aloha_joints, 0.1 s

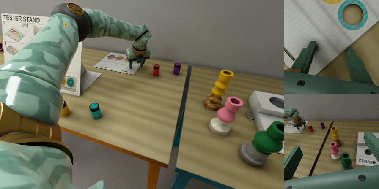R joints 111 48 -34 137 -123 91 18, 424 -97 381, 65 69 -31, 74 -67 5, 110. L joints -47 128 35 65 -107 71 58, 619 592 17, 16 40 -90, 92 -39 -2, 53. Torso joints 174. Base. Head 49 41. Camera 197 62 394, 50 57 -66, 75 -66 0
[-0.828, 2.228, 0.611, 1.132, -1.860, 1.246, 1.007, 0.49, 1.934, 0.845, -0.599, 2.396, -2.143, 1.595, 0.318, 1.00, 0.174, 0.000, 0.000, 0.000, 0.850, 0.721]

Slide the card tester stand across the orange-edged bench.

[-0.933, 2.302, 0.692, 0.961, -1.677, 1.312, 0.891, 0.46, 1.936, 0.841, -0.604, 2.389, -2.146, 1.595, 0.314, 1.00, 0.173, 0.000, 0.000, 0.000, 0.850, 0.721]
